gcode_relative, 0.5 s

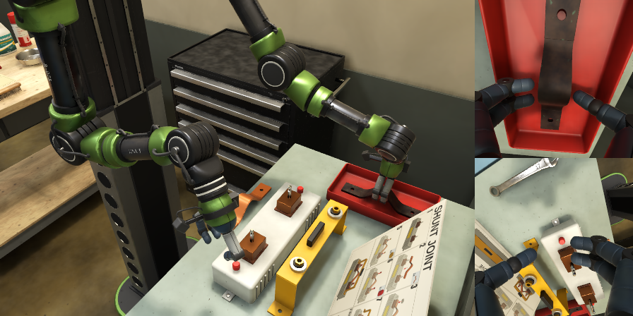R 428 -218 1058, 0 0 -100, -94 34 0, 42, tips 0 -30 129, 12 29 131, -12 29 131. L 619 307 901, 0 -3 -100, -2 100 -3, 48, tips 0 33 130, 12 -32 131, -12 -32 131. Base. Camera 755 -584 1683, -47 63 -62, 81 58 -2

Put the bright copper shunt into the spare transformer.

T1 G91 G1 X-15.4 Y31.2 Z-13.1 A-0.1 B-0.4 C2.1 S47.8
T1 M100 (thumb) 0.0 -2.2 0.1
T1 M100 (index) 0.0 2.9 0.1
T1 M100 (middle) 0.0 3.2 0.1
T2 G91 G1 X-14.8 Y-8.7 Z36.6 A0.6 B-0.2 C-6.8 S48.3
